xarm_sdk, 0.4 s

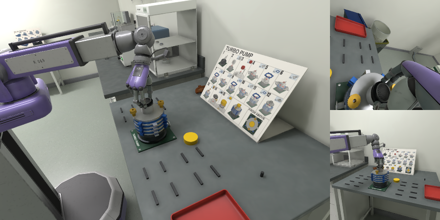R 475 -403 177, 10 7 -99, -82 -55 -12, 43, tips 16 18 122, 24 76 123, 5 77 123, -8 29 64, -17 31 56. Base. Camera 234 -969 516, 41 73 -54, 83 -55 -11
arm.set_servo_cartesian([475.5, -402.8, 176.9, -173.0, 0.4, -56.0])
arm.set_gripper_position(392)
arm.move_thumb(16.0, 18.4, 121.7)
arm.move_index(23.6, 76.1, 123.1)
arm.move_middle(5.3, 76.6, 122.8)
arm.move_ring(-8.1, 28.8, 63.8)
arm.move_little(-16.9, 31.3, 56.1)
base.move(0.0, 0.0, 0.0)

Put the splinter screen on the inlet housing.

arm.set_servo_cartesian([472.5, -405.1, 175.8, -174.6, 0.2, -56.0])
arm.set_gripper_position(255)
arm.move_thumb(19.2, 50.5, 110.7)
arm.move_index(21.8, 58.1, 120.0)
arm.move_middle(5.3, 60.5, 118.5)
arm.move_ring(-7.7, 29.2, 62.9)
arm.move_little(-16.2, 31.4, 57.0)
base.move(0.1, 0.0, 0.0)
